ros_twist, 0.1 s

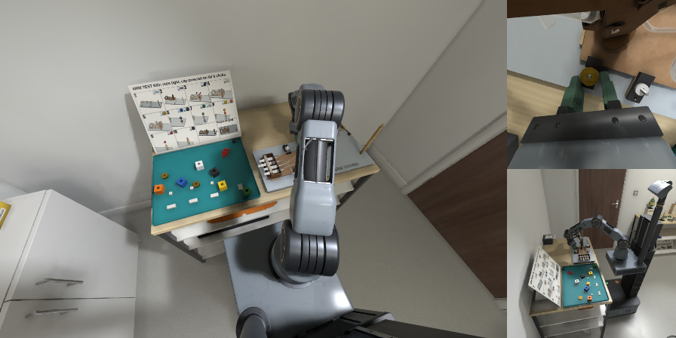R 507 -249 59, -34 -16 -93, -43 90 0, 30. Base. Camera 9 145 682, 54 -17 -82, -30 -95 0

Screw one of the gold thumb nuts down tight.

twist: {linear: {x: -0.011, y: -0.001, z: 0.003}, angular: {x: 0.00, y: 0.00, z: 0.35}}
gripper: {position: 0.030}
cmd_vel: {linear: {x: 0.000, y: 0.000}, angular: {z: 0.00}}
